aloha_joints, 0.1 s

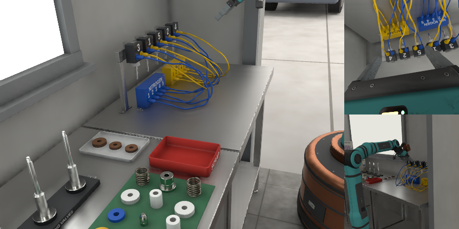R joints -31 -9 99 -20 50 29, 649 284 1116, 68 11 -72, -16 99 0, 110. Camera 89 1572 1349, 49 -76 -44, -85 -52 -6
[-0.539, -0.149, 1.720, -0.348, 0.872, 0.510, 1.00]

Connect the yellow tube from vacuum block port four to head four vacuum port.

[-0.591, -0.172, 1.723, -0.378, 0.906, 0.559, 1.00]
